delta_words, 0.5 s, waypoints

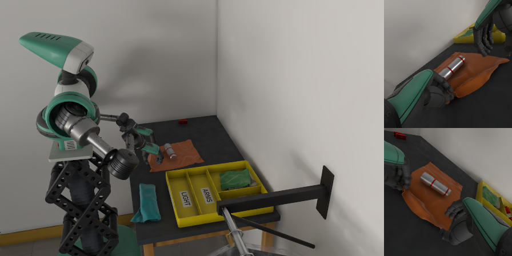R -230 1022 1580, -4 99 9, 94 1 35, 36, tips 15 22 124, 21 72 125, 4 73 125, -13 73 122, -28 75 109. L -256 1041 1748, 26 95 -16, -96 27 4, 0, tips 15 -42 125, 21 -55 126, 3 -49 126, -13 -47 121, -28 -49 109. Base. Camera 1069, -1 47 88, 100 3 0

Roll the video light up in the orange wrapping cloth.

R right 11 down 17 away 5 tipnear 3 cw 1 tipright 2 open 1t500500500i500500500m500500500r500500500l500500500 L right 0 open 1t502478491i499512495m501508496r500500500l500500500 B500500500
